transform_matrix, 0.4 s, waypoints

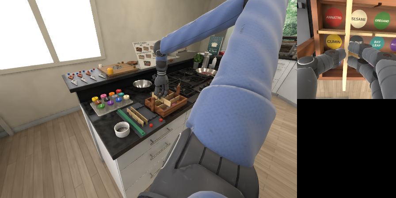R 413 -793 97, -1 -6 -100, -33 -94 6, 0, tips 0 -12 176, 15 11 178, -15 11 178. Base. Head -59 31. Camera 98 -86 544, 44 -73 -52, -86 -52 0
matrix: 0.945 -0.326 -0.012 0.413 -0.326 -0.944 -0.058 -0.793 0.007 0.058 -0.998 0.097; gripper: 0.000; thumb: 0.000 -0.012 0.176; index: 0.015 0.011 0.178; middle: -0.015 0.011 0.178
base: 0.000 0.000 0.000
head: -1.027 0.544

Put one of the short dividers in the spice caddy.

matrix: 0.946 -0.322 -0.016 0.413 -0.323 -0.944 -0.073 -0.793 0.008 0.075 -0.997 0.087; gripper: 0.001; thumb: 0.000 0.013 0.163; index: 0.015 -0.008 0.169; middle: -0.015 -0.008 0.169
base: 0.000 0.001 0.000
